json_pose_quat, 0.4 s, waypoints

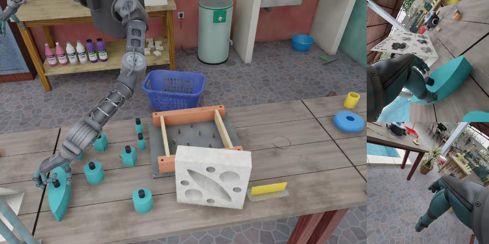R 389 -514 1063, 0 0 -100, 100 0 0, 96, tips 15 -12 123, 21 106 124, 4 106 125, -13 107 122. L 685 583 923, 25 13 -96, -84 53 -15, 70, tips 15 -5 124, 23 -90 126, 7 -89 125, -10 -40 66. Base. Camera 762 1329 1721, -51 -55 -66, -72 70 -2
{"right": {"position": [0.389, -0.514, 1.063], "rotation": [0.000, 0.707, 0.707, 0.000], "gripper": 0.096, "thumb": [0.015, -0.012, 0.123], "index": [0.021, 0.106, 0.124], "middle": [0.004, 0.106, 0.125], "ring": [-0.013, 0.107, 0.122]}, "left": {"position": [0.685, 0.583, 0.923], "rotation": [0.142, -0.487, 0.862, -0.006], "gripper": 0.070, "thumb": [0.015, -0.005, 0.124], "index": [0.023, -0.090, 0.126], "middle": [0.007, -0.089, 0.125], "ring": [-0.010, -0.040, 0.066]}, "base": [0.000, 0.000, 0.000]}

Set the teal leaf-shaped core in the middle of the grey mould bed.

{"right": {"position": [0.390, -0.514, 1.063]}, "left": {"position": [0.685, 0.582, 0.892], "rotation": [0.143, -0.487, 0.861, -0.005], "gripper": 0.062, "thumb": [0.015, -0.006, 0.125], "index": [0.023, -0.088, 0.126], "middle": [0.006, -0.088, 0.125], "ring": [-0.010, -0.040, 0.067]}}
